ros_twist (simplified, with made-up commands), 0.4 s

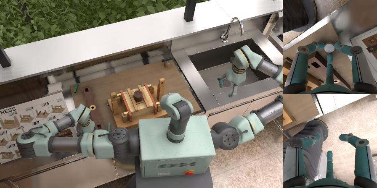R 331 -336 308, 0 0 -100, -57 -82 0, 59, tips 0 -38 146, 32 18 146, -33 19 146. L 261 407 36, 0 1 -100, -28 96 1, 33, tips 0 23 147, 22 -13 147, -22 -13 147. Base. Camera -394 163 1352, 57 -4 -82, -7 -100 0

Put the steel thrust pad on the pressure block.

right_twist: {linear: {x: 0.000, y: 0.000, z: 0.000}, angular: {x: 0.00, y: 0.00, z: 0.00}}
right_gripper: {position: 0.059}
right_thumb: {thumb_x: 0.000, thumb_y: 0.000, thumb_z: 0.000}
right_index: {index_x: 0.000, index_y: 0.000, index_z: 0.000}
right_middle: {middle_x: 0.000, middle_y: 0.000, middle_z: 0.000}
left_twist: {linear: {x: 0.000, y: 0.000, z: -0.007}, angular: {x: 0.00, y: 0.00, z: 0.00}}
left_gripper: {position: 0.012}
left_thumb: {thumb_x: 0.000, thumb_y: -0.013, thumb_z: -0.006}
left_index: {index_x: -0.012, index_y: 0.007, index_z: -0.008}
left_middle: {middle_x: 0.015, middle_y: 0.006, middle_z: -0.008}
cmd_vel: {linear: {x: 0.000, y: 0.000}, angular: {z: 0.000}}
